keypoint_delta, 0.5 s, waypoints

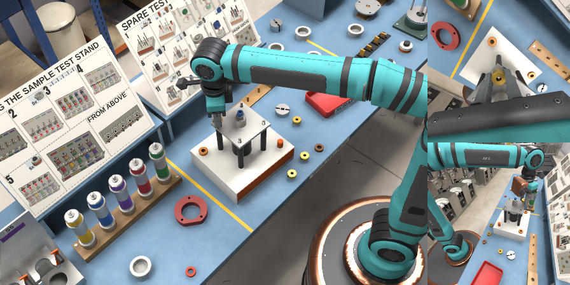R -65 1012 834, 0 100 0, -6 0 100, 24. Camera 1216, -6 80 60, 100 7 0

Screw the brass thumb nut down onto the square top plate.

R500499500512501487487501513
